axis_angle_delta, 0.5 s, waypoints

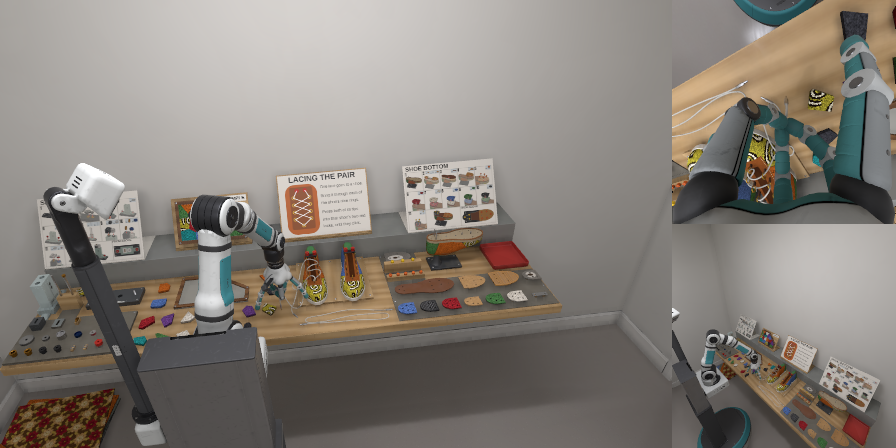R 440 -148 117, -1 0 -100, 98 19 -1, 0, tips 0 -6 135, 91 -30 144, 5 5 136, -6 4 134, -91 -29 144. Base. Camera -833 -279 1203, 85 -6 -53, -10 -99 -5

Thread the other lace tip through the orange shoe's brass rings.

position: -0.5 0.0 -2.8; rotation: -0.80 -0.59 -0.14 0.1; thumb: 0.0 0.7 -0.6; index: -0.1 0.0 0.0; middle: -0.6 -0.5 -0.5; ring: 0.5 -0.3 -0.4; little: 0.0 0.0 0.0
base: 0.0 0.0 0.0
